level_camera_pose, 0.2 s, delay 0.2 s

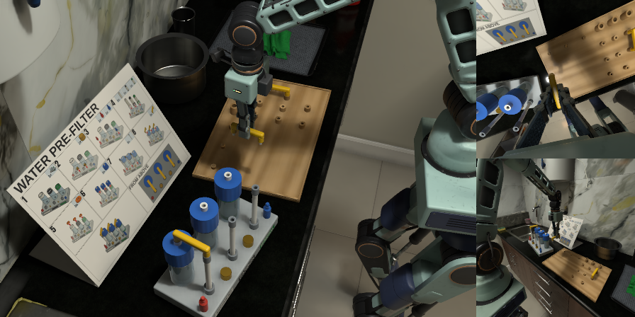R 22 884 863, 1 100 2, 43 -2 90, 12. Base. Camera 1082, 0 75 66, 100 0 0
R505721466501600502543498590012 B500500500

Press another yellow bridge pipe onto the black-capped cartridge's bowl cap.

R497711437501600501548499588000
